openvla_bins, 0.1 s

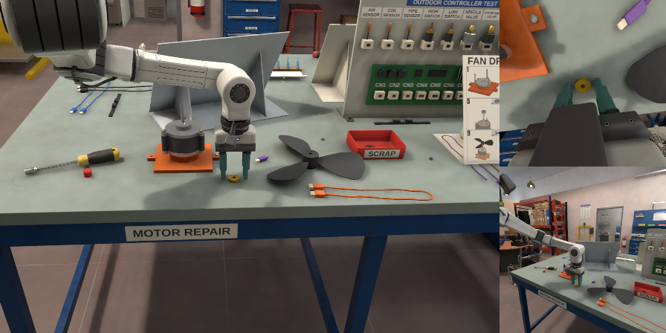R -39 16 1108, -4 86 50, 99 -2 10, 44. Base. Camera 1479, 4 -86 -51

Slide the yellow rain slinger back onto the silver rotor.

128 129 128 128 128 128 120 128 128 128
